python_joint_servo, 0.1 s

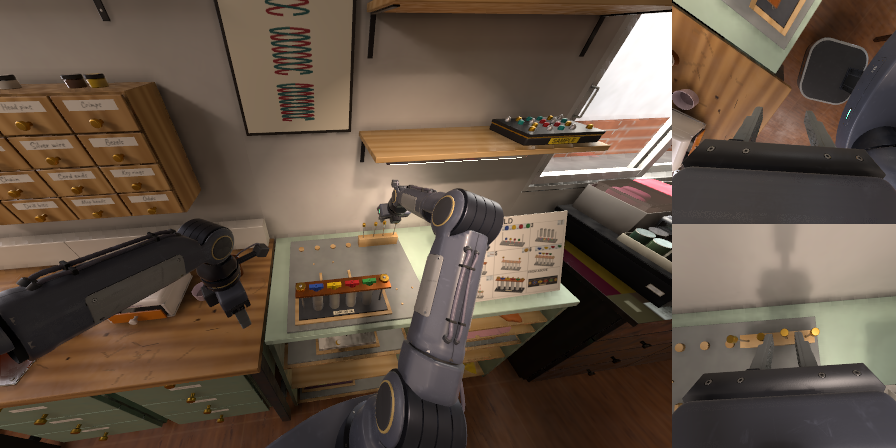R joints 36 35 4 70 -18 31 -6, 589 -578 165, 51 -22 -83, -37 -93 2, 30. L joints -17 30 25 95 -29 74 -29, 403 18 244, 0 1 -100, -99 -14 0, 60. Torso joints 533. Base. Camera 48 -43 737, 68 -37 -63, -48 -88 0
right.servo_j([0.627, 0.617, 0.068, 1.215, -0.321, 0.549, -0.110])
right.gripper.move(0.030)
left.servo_j([-0.293, 0.520, 0.442, 1.665, -0.500, 1.288, -0.507])
left.gripper.move(0.060)
torso.move(0.533)
base.move(0.000, 0.000, 0.000)

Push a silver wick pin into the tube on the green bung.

right.servo_j([0.629, 0.620, 0.068, 1.214, -0.320, 0.547, -0.111])
